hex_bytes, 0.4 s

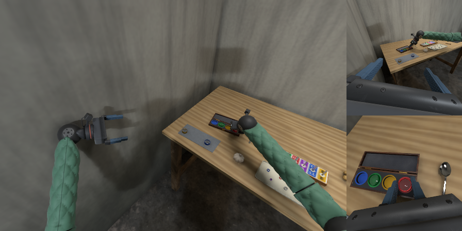R 403 729 733, 12 77 62, 98 0 -19, 34. L -236 529 538, 90 19 39, 33 29 -90, 110. Camera 765, 0 65 76, 100 0 0

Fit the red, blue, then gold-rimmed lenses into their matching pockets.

7F580480D8008008008E0800800800800800800000
